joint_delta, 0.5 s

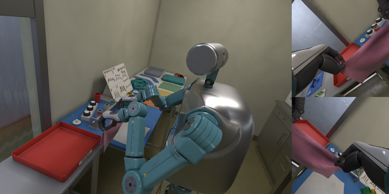R joints 41 25 -50 134 5 -106 56, 441 -112 206, 24 0 -97, 97 -1 24, 0, tips 11 48 119, 20 39 121, 5 62 124. L joints 30 12 -40 132 -7 -105 39, 442 90 206, 24 0 -97, -97 1 -24, 0, tips 19 -45 121, 24 -60 125, 4 -54 124. Torso joints 382. Base. Camera 136 717 724, 20 -89 -41, -94 -29 17

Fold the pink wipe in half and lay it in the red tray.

R500500500501500499500500t507515493i498488493m500495498 L500500496501492498502500t500479489i496520491m501508496 B554593501
